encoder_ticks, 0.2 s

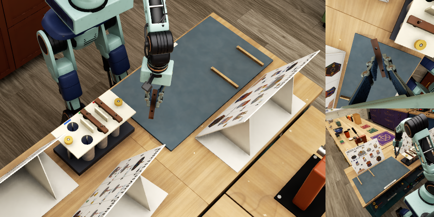R joints -14 34 -33 94 21 57 20, 543 -86 145, 1 0 -100, -71 -70 -1, 15. Torso joints 406. Base. Camera 1296 -801 1539, -41 42 -81, 62 78 9
1886,2434,1674,3122,2288,2702,2272,15,406,0,0,2048

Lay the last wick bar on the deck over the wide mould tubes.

1953,2416,1690,3106,2265,2727,2139,10,406,0,0,2048
